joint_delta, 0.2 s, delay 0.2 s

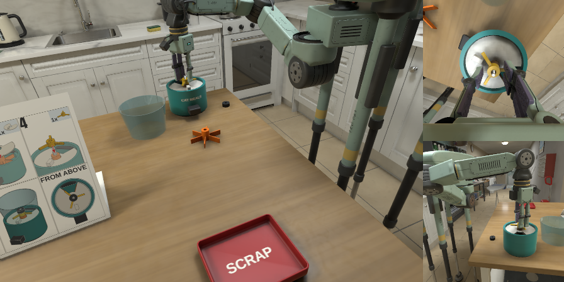R joints 74 113 -74 106 -63 97 -11, 651 -115 135, 0 0 -100, 75 -66 0, 41. Torso joints 597. Base. Camera 536 840 481, 3 -83 -56, -100 1 -7

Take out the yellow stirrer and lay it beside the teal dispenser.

R500500500500500500500475 B500500500
